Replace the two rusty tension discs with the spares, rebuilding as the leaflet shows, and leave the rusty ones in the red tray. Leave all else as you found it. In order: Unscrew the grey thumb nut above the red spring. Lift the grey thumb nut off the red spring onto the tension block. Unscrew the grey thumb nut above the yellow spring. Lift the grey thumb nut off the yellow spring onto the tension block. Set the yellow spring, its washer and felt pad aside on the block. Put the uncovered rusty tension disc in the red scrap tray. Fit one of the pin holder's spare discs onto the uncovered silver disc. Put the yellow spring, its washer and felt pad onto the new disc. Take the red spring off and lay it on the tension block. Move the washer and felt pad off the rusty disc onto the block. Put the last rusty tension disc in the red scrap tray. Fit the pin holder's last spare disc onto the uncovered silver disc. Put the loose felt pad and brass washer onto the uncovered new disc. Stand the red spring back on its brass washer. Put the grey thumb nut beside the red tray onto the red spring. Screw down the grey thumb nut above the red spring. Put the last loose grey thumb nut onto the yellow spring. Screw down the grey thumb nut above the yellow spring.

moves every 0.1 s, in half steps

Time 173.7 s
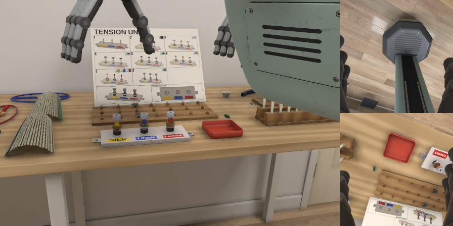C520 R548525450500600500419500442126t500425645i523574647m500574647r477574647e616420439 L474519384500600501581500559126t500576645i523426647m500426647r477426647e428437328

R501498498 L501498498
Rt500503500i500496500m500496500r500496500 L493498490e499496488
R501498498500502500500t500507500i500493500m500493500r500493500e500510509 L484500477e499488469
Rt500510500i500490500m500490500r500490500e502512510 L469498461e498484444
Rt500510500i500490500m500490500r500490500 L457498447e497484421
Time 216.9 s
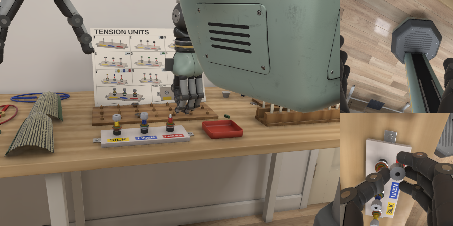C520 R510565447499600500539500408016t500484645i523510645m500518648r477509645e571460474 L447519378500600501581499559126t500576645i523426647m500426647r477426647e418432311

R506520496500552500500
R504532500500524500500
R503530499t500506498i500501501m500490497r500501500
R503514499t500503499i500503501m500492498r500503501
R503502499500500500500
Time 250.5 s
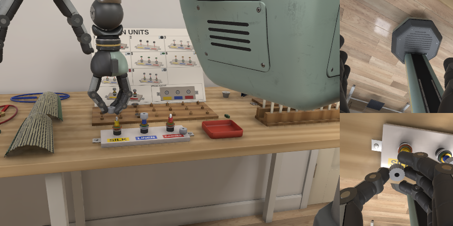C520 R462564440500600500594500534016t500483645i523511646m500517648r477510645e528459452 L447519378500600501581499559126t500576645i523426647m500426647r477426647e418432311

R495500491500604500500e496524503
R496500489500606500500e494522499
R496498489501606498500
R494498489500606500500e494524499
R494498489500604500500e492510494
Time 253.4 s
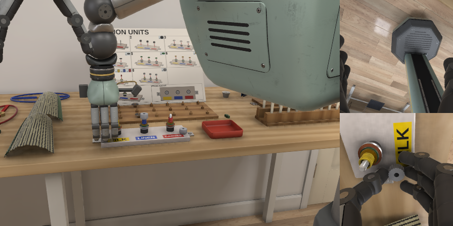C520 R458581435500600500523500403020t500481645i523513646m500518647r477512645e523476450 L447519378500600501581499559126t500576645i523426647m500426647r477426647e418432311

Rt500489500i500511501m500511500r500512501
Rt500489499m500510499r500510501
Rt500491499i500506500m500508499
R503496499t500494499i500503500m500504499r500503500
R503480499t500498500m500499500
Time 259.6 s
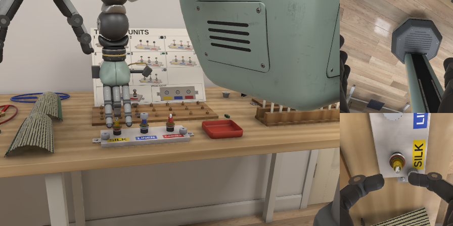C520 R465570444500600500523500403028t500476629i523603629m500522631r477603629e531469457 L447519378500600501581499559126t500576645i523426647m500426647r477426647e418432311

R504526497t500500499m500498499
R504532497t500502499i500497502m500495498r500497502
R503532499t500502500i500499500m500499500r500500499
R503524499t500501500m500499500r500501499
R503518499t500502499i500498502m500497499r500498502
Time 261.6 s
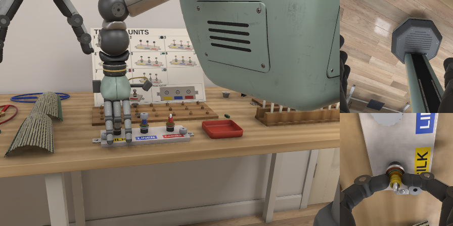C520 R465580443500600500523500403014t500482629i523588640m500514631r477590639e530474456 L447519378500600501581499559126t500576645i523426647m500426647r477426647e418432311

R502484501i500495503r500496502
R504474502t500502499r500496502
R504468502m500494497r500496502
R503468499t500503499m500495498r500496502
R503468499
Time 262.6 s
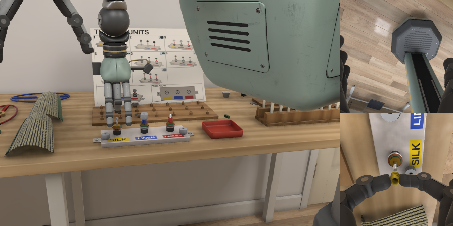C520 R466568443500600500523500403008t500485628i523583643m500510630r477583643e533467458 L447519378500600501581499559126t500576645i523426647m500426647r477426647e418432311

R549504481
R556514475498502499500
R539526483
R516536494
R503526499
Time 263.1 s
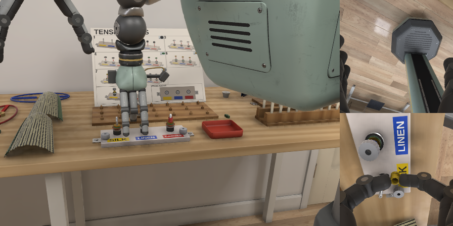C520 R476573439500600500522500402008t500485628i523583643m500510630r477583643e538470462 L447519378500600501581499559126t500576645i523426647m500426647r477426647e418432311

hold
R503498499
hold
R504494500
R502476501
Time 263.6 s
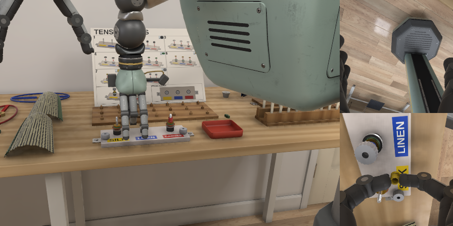C520 R476574438500600500522500402008t500485628i523583643m500510630r477583643e538471462 L447519378500600501581499559126t500576645i523426647m500426647r477426647e418432311

R496460503e503470499
R475460511
R457474517
R456488519
R465496514
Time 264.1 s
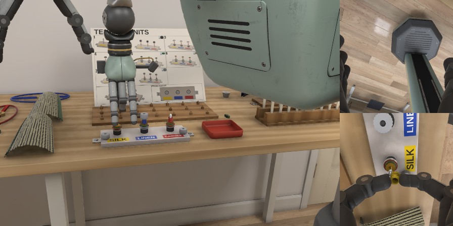C520 R467567442501600500522500402008t500485628i523583643m500510630r477583643e534466458 L447519378500600501581499559126t500576645i523426647m500426647r477426647e418431311

R482498509
R498498504501500503500
hold
hold
R501510498
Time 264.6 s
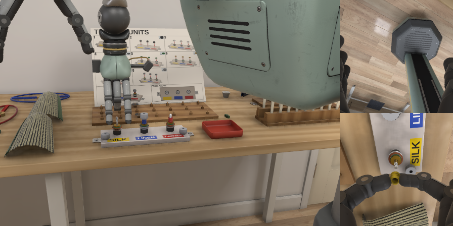C520 R465566443500600500522500402008t500485628i523583643m500510630r477583643e532466458 L447519378500600501581499559126t500576645i523426647m500426647r477426647e418431311

R500522496
R502520496
R503514499
R503512499
R503510499
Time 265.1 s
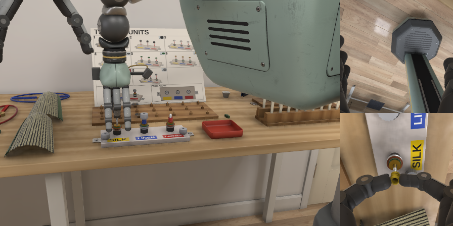C520 R465572443500600500522500402008t500485628i523583643m500510630r477583643e531470457 L447519378500600501581499559126t500576645i523426647m500426647r477426647e418431311

hold
R503500499
hold
hold
R503508499
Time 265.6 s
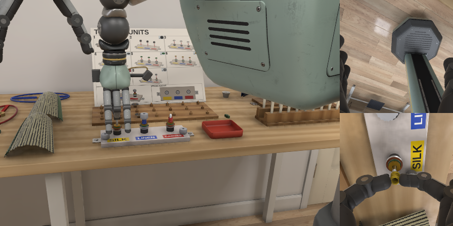C520 R465573443500600500522500402008t500485628i523583643m500510630r477583643e531470457 L447519378500600501581499559126t500576645i523426647m500426647r477426647e418431311

R502516501m500497499
R502520501t500501500m500499500
R503518499t500499500m500501500
R504512500
Rt500498500m500501499
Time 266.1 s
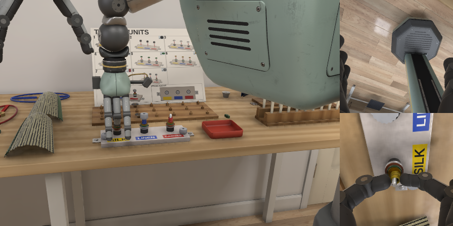C520 R465577443500600500522500402010t500484628i523583643m500512630r477583643e530473457 L447519378500600501581499559126t500576645i523426647m500426647r477426647e418431311

R503498499
Rt500496500m500503500
Rt500495500i500507496m500507500r500507496
Ri500512492r500512493
Rt500498500i500515490r500515490
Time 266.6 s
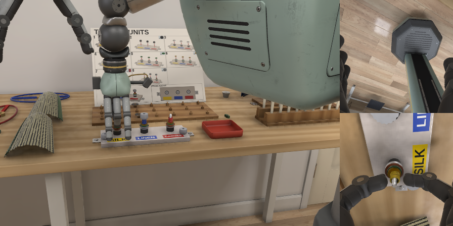C520 R465577443500600500522500402020t500479628i523588640m500517630r477588640e531473457 L447519378500600501581499559126t500576645i523426647m500426647r477426647e418431311

Ri500513491m500502501r500512491
R502500501i500509494r500508493
R503504504500498500500i500505496r500505496
Rt500500501
R503500499500500500500i500501499r500502499
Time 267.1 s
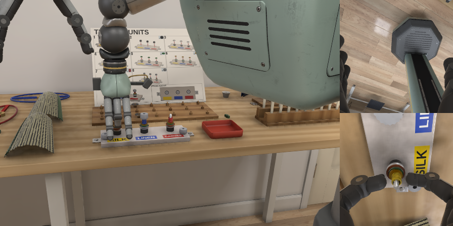C520 R465578443500600500523500403023t500479628i523601631m500519631r477602630e530474457 L447519378500600501581499559126t500576645i523426647m500426647r477426647e418431311

Ri500502498
hold
hold
R502504501i500503497
R502510501t500502500i500502498m500498500
R503508499t500505500m500495500
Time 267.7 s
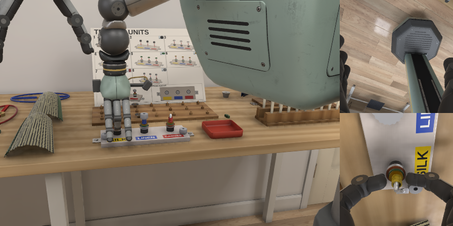C520 R465580443500600500523500403021t500479629i523600631m500518631r477602629e530475456 L447519378500600501581499559126t500576645i523426647m500426647r477426647e418431311

R503502499500498500500m500495500
Rt500504500m500495500
R503498499500502500500t500503500m500495500
Rt500499499m500498499
Rt500501498i500499500m500495497r500497502
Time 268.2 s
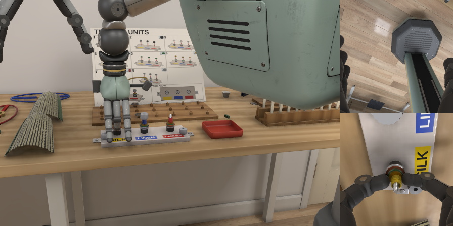C520 R464580443500600500523500403014t500482629i523600632m500514631r477602629e530475456 L447519378500600501581499559126t500576645i523426647m500426647r477426647e418431311

Ri500497503r500494505
Rt500504498i500495504m500495497r500494505
Ri500496503m500495498r500494505
Ri500496503r500494505
Ri500496503r500493505
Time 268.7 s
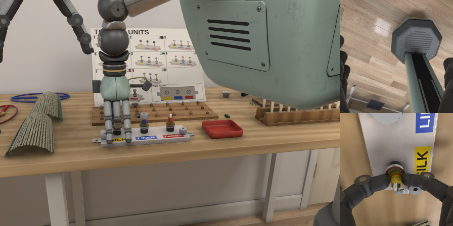C520 R464580443500600500522500403013t500482629i523593637m500514631r477594637e530475456 L447519378500600501581499559126t500576645i523426647m500426647r477426647e418431311

Rr500496503
hold
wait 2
R504498500
hold
R503496499
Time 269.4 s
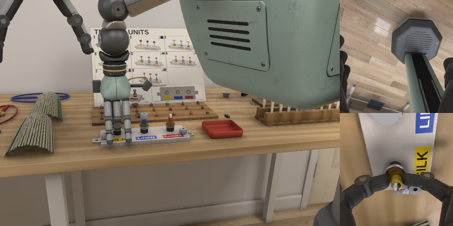C520 R465580443500600500522500403013t500483629i523591639m500514631r477591639e530475456 L447519378500600501581499559126t500576645i523426647m500426647r477426647e418431311

R503494499
R503494499
R503494499
R502492501
R502490501
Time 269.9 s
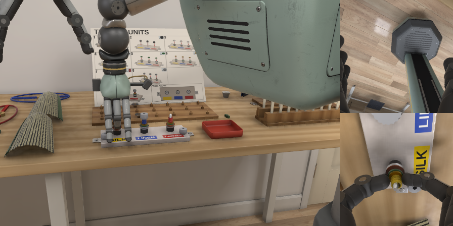C520 R465578443500600500522500403013t500483629i523591639m500514631r477591639e530474456 L447519378500600501581499559126t500576645i523426647m500426647r477426647e418431311

R503488499
R503490499
hold
R504496500
hold
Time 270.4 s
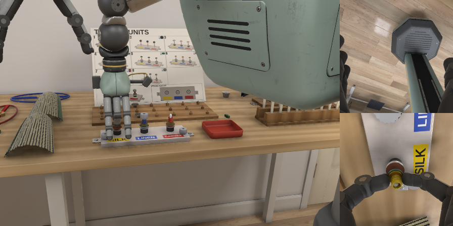C520 R465577443500600500522500403013t500483629i523591639m500514631r477591639e530473457 L447519378500600501581499559126t500576645i523426647m500426647r477426647e418431311

hold
R502496501
R502492501
R503482499
R504472500
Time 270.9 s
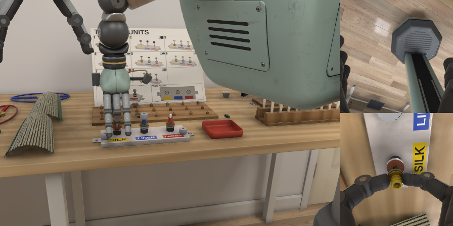C520 R465574443500600500522500403013t500483629i523591639m500514631r477591639e531472457 L447519378500600501581499559126t500576645i523426647m500426647r477426647e418431311

R504468500t500503499i500501499m500494497
R503470499
R503476499
R505482498i500498501
R517488492i500496502e507486503
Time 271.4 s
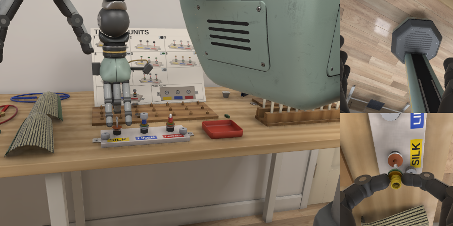C520 R465568443500600500522500403013t500482629i523590639m500514631r477591639e532468457 L447519378500600501581499559126t500576645i523426647m500426647r477426647e418431311

R533494487
R549504481i500496502
R554514479i500495502
R538528485
R514536493
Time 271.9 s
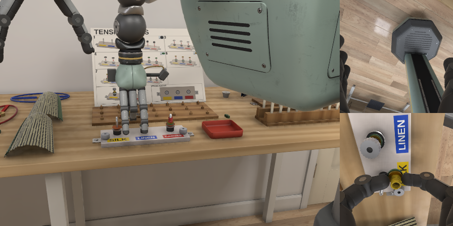C520 R475572439500600500522500403013t500482629i523583642m500514631r477591639e538468462 L447519378500600501581499559126t500576645i523426647m500426647r477426647e418432311

R504524497
hold
hold
hold
hold
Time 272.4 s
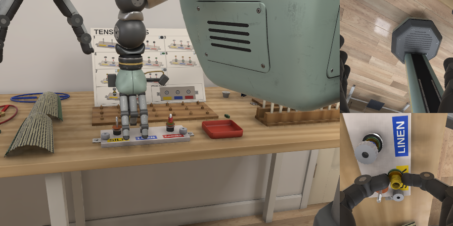C520 R475574438500600500522500403013t500482629i523582642m500514631r477591639e538471462 L447519378500600501581499559126t500576645i523426647m500426647r477426647e418432311

hold
hold
R502516501
R502534501
R503538499
R503534499t500502499m500496498
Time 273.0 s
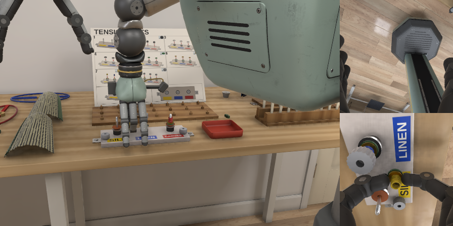C520 R475580439500600500522500403013t500482629i523582642m500514631r477591639e537474462 L447519378500600501581499559126t500576645i523426647m500426647r477426647e418432311

R503526499t500501499m500498499
R504520497t500499500m500501500
R503508499
Rt500498500m500502500
hold
Rt500496500m500503500
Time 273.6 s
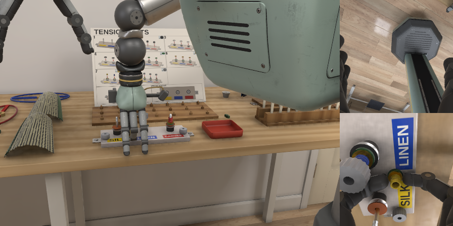C520 R475585439500600500523500403016t500481629i523582642m500515631r477591639e536477461 L447519378500600501581499559126t500576645i523426647m500426647r477426647e418432311

Rt500494500i500508496m500507500r500504497
Rt500493500i500514492m500509500r500506495
Rt500495500i500515491r500506495
Ri500511492r500508494
Ri500507494r500507494
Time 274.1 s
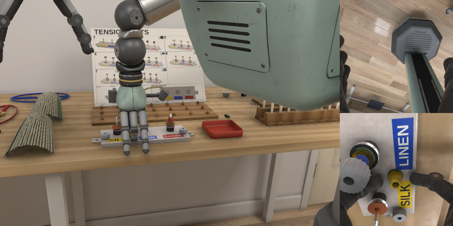C520 R475585439500600500523500403032t500474629i523599633m500524631r477597634e536477461 L447519378500600501581499559126t500576645i523426647m500426647r477426647e418432311

R503496499
R503480499i500503498r500503497
R500460500i500502498
R497438501i500504496
R493430506e500452496
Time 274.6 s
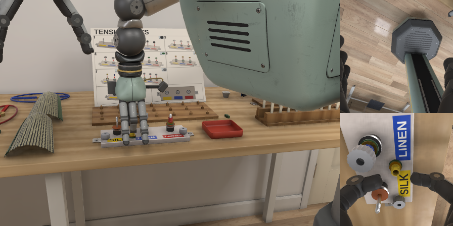C520 R475577439500600500522500403033t500473629i523600632m500525631r477602629e537473462 L447519378500600501581499559126t500576645i523426647m500426647r477426647e418432311

R472446513e486466487
R453472520e471490478
R456494519e469502477
R470502512
R489502506
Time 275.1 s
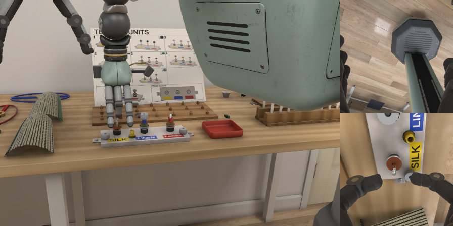C520 R465570443500600500522500403033t500473629i523602629m500525631r477602629e532468457 L447519378500600501581499559126t500576645i523426647m500426647r477426647e418432311

hold
hold
R503498499
R501500498
R502514501
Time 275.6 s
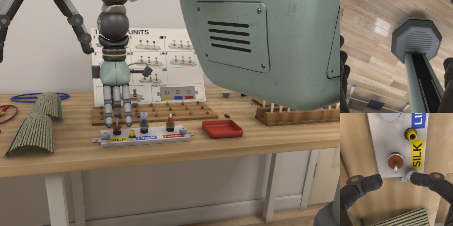C520 R465570443500600500522500403033t500473629i523602629m500525631r477602629e531469457 L447519378500600501581499559126t500576645i523426647m500426647r477426647e418432311

R504528502
R504536502
R504536500
R503530499
R501520498t500502500m500498500
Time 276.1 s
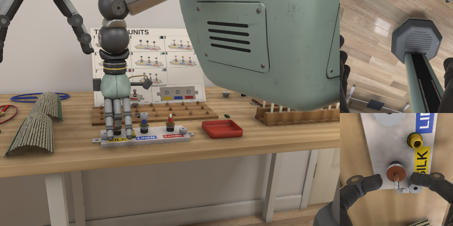C520 R465579443500600500522500403033t500473629i523602629m500525631r477602629e530474456 L447519378500600501581499559126t500576645i523426647m500426647r477426647e418432311

R503510499t500505500m500494500
R503502499500498500500
Rt500504500m500494500
Rt500503500m500494500
R504498500502502501500m500497500
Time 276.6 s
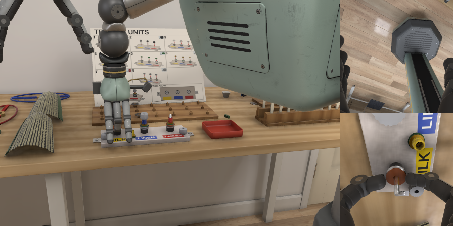C520 R465581443500600500523500403022t500478629i523602629m500518631r477602629e530475456 L447519378500600501581499559126t500576645i523426647m500426647r477426647e418432311

Rt500503499m500500499
Rt500499500m500498499
Rt500501499i500498502m500494498r500498502
Rt500501498i500495504m500493497r500495504
Ri500494505m500493497r500494505
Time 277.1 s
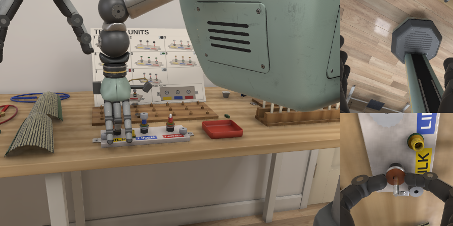C520 R465581443500600500523500403020t500479629i523600631m500517631r477601631e530475456 L447519378500600501581499559126t500576645i523426647m500426647r477426647e418432311

Rt500502499i500494505r500494505
Ri500494505r500494505
R502498501i500493505r500493505
R502486501i500493504r500493504
R502474501i500493504r500493504
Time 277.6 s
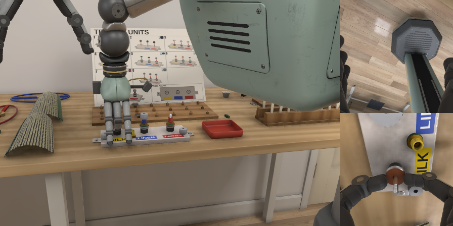C520 R465580443500600500522500403018t500480628i523590638m500516630r477591638e530475456 L447519378500600501581499559126t500576645i523426647m500426647r477426647e418432311

R502466501i500493504r500493504
R502464501
R502464501i500496503r500495503
R502468501
R502474501i500498501
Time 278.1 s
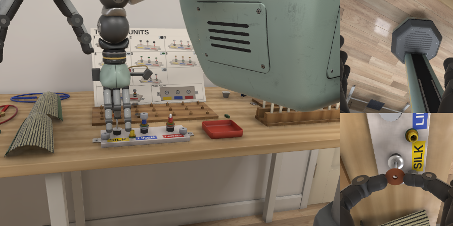C520 R465571443500600501522501403018t500480629i523584643m500516630r477583643e531470457 L447519378500600501581499559126t500576645i523426647m500426647r477426647e418432311

R504480500i500499500m500495498
R511478501498502499500
R519476502498504499500
R543482507497512501500
R569492512497522501500e560494541
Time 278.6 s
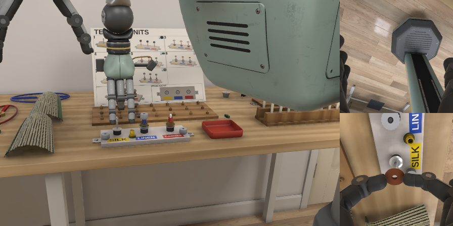C520 R469566444500600499518499402018t500479629i523582643m500515630r477582643e536467461 L447519378500600501581499559126t500576645i523426647m500426647r477426647e418432311

R591498518496528500500e576496546
R602500519494532499500
R606500519494532499500
R608500519494532499500
R604498518496534500500
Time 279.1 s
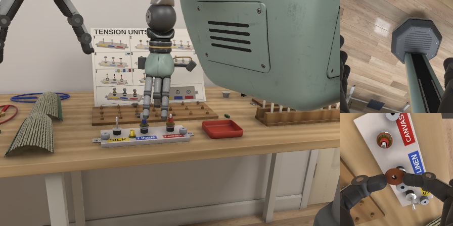C520 R496566449499600495489495401018t500479629i523582643m500515630r477582643e562467473 L447519378500600501581499559126t500576645i523426647m500426647r477426647e418432311

R606498519496534500500
R604498518494532499500e612502515
R608500519494532499500e620504507
R604500518495532502500e618506498
R600500518496532503500e616510488
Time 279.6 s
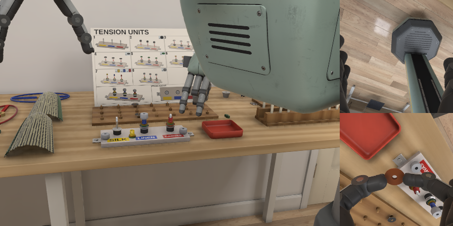C520 R525566454495599491458490410018t500479629i523582643m500515630r477582643e595469477 L447518378500600501581499559126t500576645i523426647m500426647r477426647e418432311

R584508515497526501500
R564518510496518498500
R535530505498510499500
R510536502500504500500
R500524500
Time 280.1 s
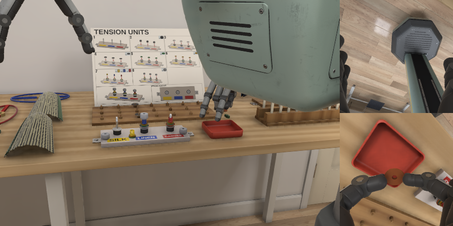C520 R539572457493599490445488418018t500479629i523582643m500515630r477582643e611474474 L448519378500600501581499559126t500576645i523426647m500426647r477426647e418432311

hold
R502500496
hold
hold
hold
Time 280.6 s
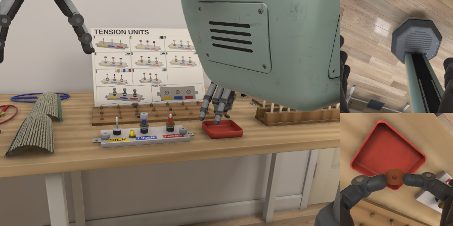C520 R539573457493599490445488417018t500479629i523582643m500515630r477582643e611475474 L447519378500600501581499559126t500576645i523426647m500426647r477426647e418432311

R498498499
hold
hold
hold
R502520496
R501540494
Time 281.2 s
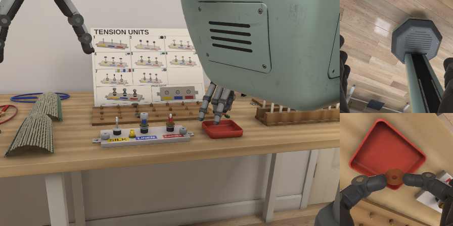C520 R538575457493599490445488417018t500479629i523582643m500515630r477582643e610476474 L447519378500600501581499559126t500576645i523426647m500426647r477426647e418432311

R500550496
R501550498m500497499
R501540498t500501500m500499500e488516503
R501528498t500499500m500501500e490510502
R501512498e493504501
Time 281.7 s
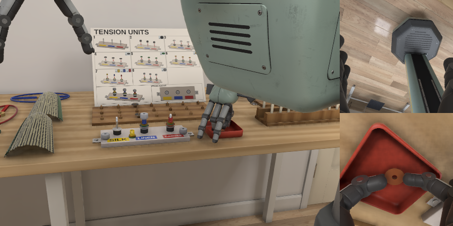C520 R538587457493599490445488417018t500479629i523582643m500516631r477582643e607481475 L447519378500600501581499559126t500576645i523426647m500426647r477426647e418432311

Rt500498500m500501500
Rm500502500
Rt500496501
Rm500502500
Rt500496501
hold
Rt500496502
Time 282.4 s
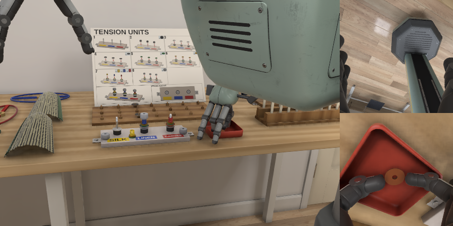C520 R538587456493599490445488417024t500477628i523582643m500519631r477582643e607481475 L447519378500600501581499559126t500576645i523426647m500426647r477426647e418432311

R503498499
R503480499
R501458498
R501432498t500501500i500508495m500501500r500508495
R497416501t500503500i500513492r500513492
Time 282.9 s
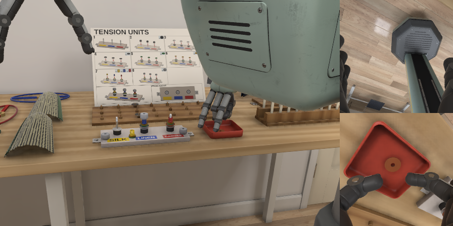C520 R538577457493599490445488417027t500474629i523586641m500519631r477586641e610477474 L447519378500600501581499559126t500576645i523426647m500426647r477426647e418432311

R482424505t500504500i500515490m500501500r500516490
R461442513501502498500t500501500i500512491m500503500r500513491
R434472522t500498500i500508494m500505500r500508494e430476514
R413490530504502497500i500505496
R405498533504502497500r500502498
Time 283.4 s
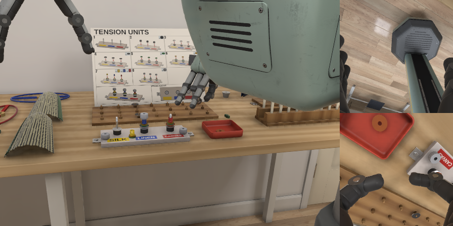C520 R522566463495600492443490418031t500475629i523602630m500524631r477601630e597470476 L447519378500600501581500559126t500576645i523426647m500426647r477426647e418432311

R406498531503502499500i500501499
R409498530504502500500
R408498532505502498500r500503497
R407498534505502498500r500503497e400494487
R407498534503502499500
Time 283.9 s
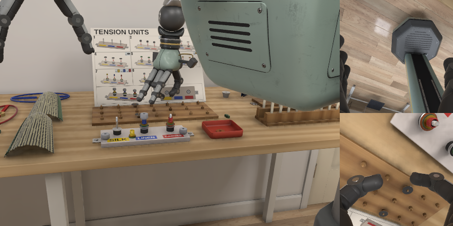C520 R496566472497600495442494419032t500474629i523602629m500524631r477600631e570469475 L447519378500600501581500559126t500576645i523426647m500426647r477426647e418432311

R409498535504502500500
R413500530505504498500
R432512523r500504497
R452524517
R475532511r500502498
